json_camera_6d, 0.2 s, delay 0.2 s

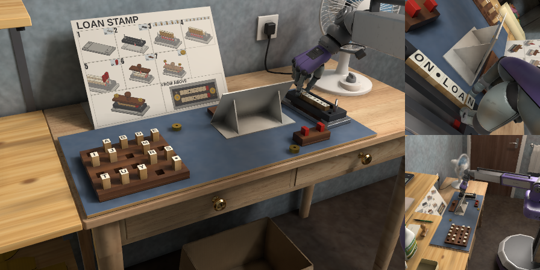R 294 -129 1236, -13 77 63, -88 21 -43, 1, tips 15 32 122, 16 63 122, 7 33 71, -8 28 65, -17 30 56. Base. Camera 566, 1 -87 -50
{"arm": {"position": [0.294, -0.129, 1.236], "rotation": [0.460, 0.606, -0.650, -0.879, 0.206, -0.430], "gripper": 0.001, "thumb": [0.015, 0.032, 0.122], "index": [0.016, 0.063, 0.122], "middle": [0.007, 0.033, 0.071], "ring": [-0.008, 0.028, 0.065], "little": [-0.017, 0.030, 0.056]}, "base": [0.000, 0.000, 0.000]}

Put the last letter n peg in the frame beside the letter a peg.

{"arm": {"position": [0.294, -0.129, 1.236], "rotation": [0.460, 0.606, -0.650, -0.879, 0.206, -0.430], "gripper": 0.004, "thumb": [0.015, 0.029, 0.122], "index": [0.016, 0.065, 0.122], "middle": [0.007, 0.033, 0.072], "ring": [-0.008, 0.028, 0.065], "little": [-0.017, 0.031, 0.057]}, "base": [0.000, 0.000, 0.000]}
